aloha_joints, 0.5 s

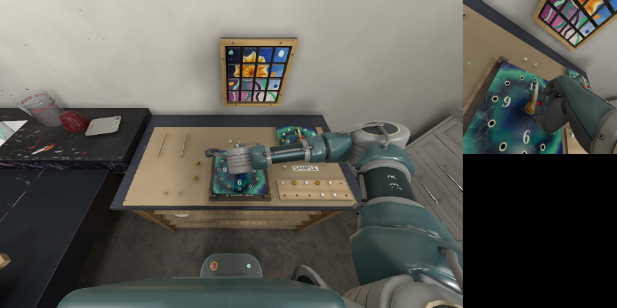R joints 78 33 -106 118 34 -87 111, 476 -39 892, 0 0 -100, 96 -27 0, 2, tips 18 34 106, 18 58 108, 7 45 63, -10 43 55, -22 42 50. Torso joints 743. Base. Head 0 54. Camera 126 -3 1455, 59 0 -81, 0 -100 0
[1.361, 0.568, -1.855, 2.064, 0.596, -1.520, 1.936, 0.03, 0.018, 0.034, 0.106, 0.018, 0.058, 0.108, 0.007, 0.045, 0.063, -0.010, 0.043, 0.055, -0.022, 0.042, 0.050, 0.743, 0.000, 0.000, 0.000, -0.001, 0.941]

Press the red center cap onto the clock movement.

[1.357, 0.574, -1.858, 2.067, 0.591, -1.517, 1.936, 0.01, 0.018, 0.043, 0.102, 0.020, 0.048, 0.102, 0.007, 0.045, 0.063, -0.010, 0.043, 0.055, -0.022, 0.042, 0.051, 0.743, 0.000, 0.000, 0.000, 0.000, 0.941]
